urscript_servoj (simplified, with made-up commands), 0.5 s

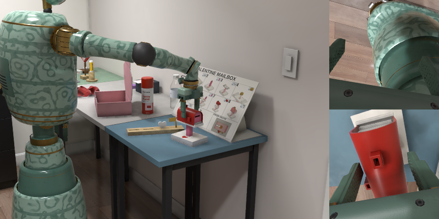R joints 88 56 -100 73 115 -86 -54, 523 -429 908, 0 0 -100, 99 11 0, 67. L joints -34 6 -21 121 21 -99 51, 140 158 703, 0 0 -100, 0 -100 0, 110. Torso joints 358. Base. Camera -628 -1951 1484, 53 80 -28, 83 -55 0
right: servoj([1.5294, 0.9790, -1.7474, 1.2809, 2.0134, -1.5014, -0.9393])
right: rq_move(99)
left: servoj([-0.5868, 0.1049, -0.3646, 2.1109, 0.3742, -1.7206, 0.8970])
left: rq_move(0)
set_torso([0.358])
set_base([0.000, 0.000, 0.0000])

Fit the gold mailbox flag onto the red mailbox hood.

right: servoj([1.5822, 1.0053, -1.7382, 1.3290, 2.0317, -1.5653, -0.8931])
